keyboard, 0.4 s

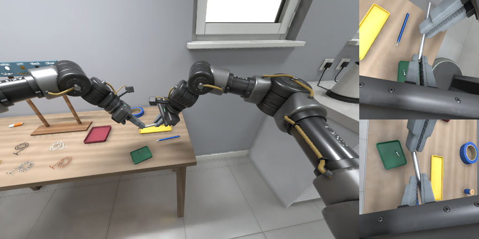R -100 352 462, -57 78 24, -34 -50 79, 9. L -165 350 443, 60 80 11, 38 -16 -91, 5. Camera 516, 0 58 81, 100 0 0

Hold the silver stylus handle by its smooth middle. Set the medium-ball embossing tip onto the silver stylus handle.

R> x9 L> d2 w1 z10
